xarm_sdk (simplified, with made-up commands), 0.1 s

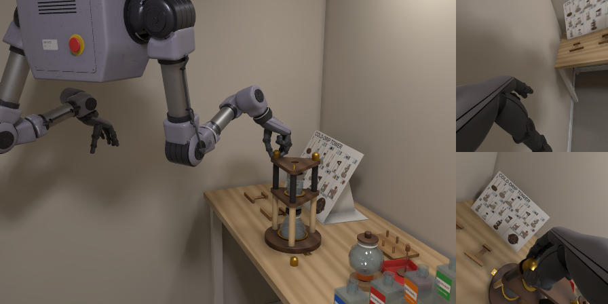R 494 -320 301, 0 1 -100, 77 -64 -1, 18, tips 14 30 124, 22 64 125, 5 63 125, -12 42 56, -28 40 52. L 333 307 291, 0 -1 -100, -100 0 0, 96, tips 15 12 123, 26 -105 124, 5 -106 125, -16 -106 122, -40 -102 103. Base. Camera -827 -835 706, 85 45 -27, 47 -88 -1
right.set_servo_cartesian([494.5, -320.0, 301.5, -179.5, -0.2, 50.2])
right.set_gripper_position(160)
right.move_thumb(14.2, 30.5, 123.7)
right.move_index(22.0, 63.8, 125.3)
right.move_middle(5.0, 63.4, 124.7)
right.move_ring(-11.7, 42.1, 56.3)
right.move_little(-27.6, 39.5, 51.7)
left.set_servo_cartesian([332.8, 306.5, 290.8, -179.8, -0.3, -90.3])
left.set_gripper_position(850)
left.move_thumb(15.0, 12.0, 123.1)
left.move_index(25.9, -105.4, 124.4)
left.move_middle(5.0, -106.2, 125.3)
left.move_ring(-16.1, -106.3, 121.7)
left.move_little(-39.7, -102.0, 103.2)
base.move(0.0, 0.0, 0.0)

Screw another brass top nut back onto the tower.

right.set_servo_cartesian([497.1, -320.2, 302.5, -180.2, -0.1, 21.3])
right.set_gripper_position(27)
right.move_thumb(16.9, 45.4, 118.9)
right.move_index(21.0, 55.7, 123.0)
right.move_middle(5.0, 57.5, 122.3)
right.move_ring(-11.5, 41.4, 56.8)
right.move_little(-27.4, 39.6, 51.6)
left.set_servo_cartesian([332.9, 306.3, 290.8, -179.8, -0.4, -90.3])
base.move(0.0, 0.1, 0.0)
